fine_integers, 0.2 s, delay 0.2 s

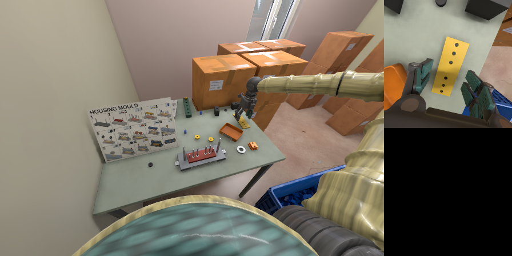R 701 -510 45, 0 0 -100, 1 -100 0, 74. Base. Head -13 46. Camera 129 -19 623, 68 -16 -72, -23 -97 0
70116,-51003,4539,-31411,-193,29,7409,0,0,0,-2280,8028

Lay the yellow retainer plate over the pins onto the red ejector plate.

70136,-51075,3855,-31409,-173,25,7408,-5,1,-2,-2278,8029
